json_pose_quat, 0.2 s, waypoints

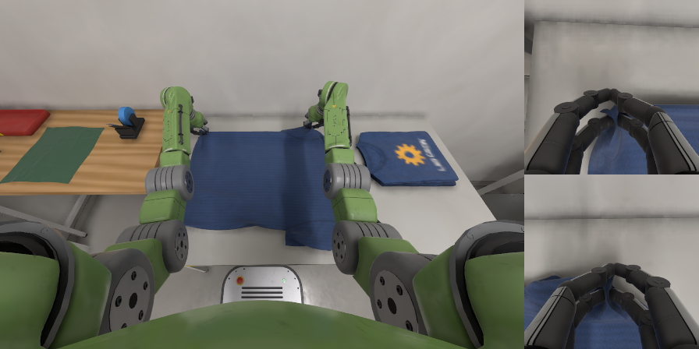R 758 -234 73, 45 1 -89, 3 -100 0, 0, tips 19 -1 147, 18 8 148, -18 2 146, -18 -14 145. L 736 289 53, 39 1 -92, 3 -100 0, 0, tips 18 2 147, 18 -7 148, -18 -3 145, -18 13 146. Base. Head 0 58. Camera 103 0 677, 53 0 -85, 0 -100 0
{"right": {"position": [0.758, -0.234, 0.073], "rotation": [0.003, -0.973, -0.012, -0.232], "gripper": 0.000, "thumb": [0.019, -0.001, 0.147], "index": [0.018, 0.008, 0.148], "middle": [-0.018, 0.002, 0.146], "ring": [-0.018, -0.014, 0.145]}, "left": {"position": [0.736, 0.289, 0.053], "rotation": [0.003, -0.980, -0.013, -0.197], "gripper": 0.000, "thumb": [0.018, 0.002, 0.147], "index": [0.018, -0.007, 0.148], "middle": [-0.018, -0.003, 0.145], "ring": [-0.018, 0.013, 0.146]}, "base": [0.000, 0.000, 0.000], "head": [0.000, 1.013]}

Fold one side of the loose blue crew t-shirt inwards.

{"right": {"position": [0.741, -0.234, 0.090], "rotation": [0.003, -0.971, -0.012, -0.240], "thumb": [0.019, 0.030, 0.123], "index": [0.018, -0.037, 0.112], "middle": [-0.018, -0.039, 0.112], "ring": [-0.018, 0.027, 0.118]}, "left": {"position": [0.726, 0.289, 0.063], "rotation": [0.003, -0.979, -0.013, -0.205], "thumb": [0.018, -0.030, 0.123], "index": [0.018, 0.038, 0.111], "middle": [-0.018, 0.037, 0.113], "ring": [-0.018, -0.030, 0.116]}, "head": [-0.002, 1.013]}
